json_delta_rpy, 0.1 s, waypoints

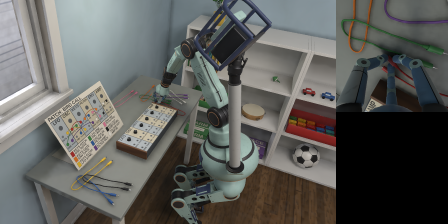R 347 -360 758, 25 -11 -96, -89 37 -28, 12, tips 0 -19 147, 11 4 146, -12 4 147. Base. Camera 166 1193 1787, 6 -81 -58, -99 -12 7

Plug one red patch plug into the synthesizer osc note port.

{"arm": {"position": {"x": 0.0, "y": 0.0, "z": 30.0}, "rotation": {"roll": 0.1, "pitch": 0.2, "yaw": 0.1}, "grip": 0.00, "thumb": {"thumb_x": 0.0, "thumb_y": 1.7, "thumb_z": -0.9}, "index": {"index_x": -14.7, "index_y": -5.8, "index_z": -7.9}, "middle": {"middle_x": 12.9, "middle_y": -2.2, "middle_z": -6.0}}, "base": {"forward": -0.4, "left": -0.1, "turn_left": 0.0}}
